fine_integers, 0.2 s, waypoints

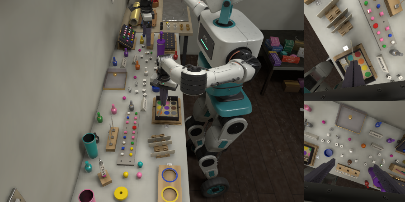R 379 -340 262, 0 0 -100, 0 -100 0, 128. L 360 91 121, -1 1 -100, 86 -51 -1, 1. Base. Camera 578 1018 1029, -12 -72 -69, -99 17 0
37899,-33981,26180,31403,2,-3,12800,35997,9084,12054,-27225,-15538,30,114,0,0,0

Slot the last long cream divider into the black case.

37886,-33992,26178,31419,2,0,12800,34984,5007,11454,-25791,-18035,21,14,-34,-6,1
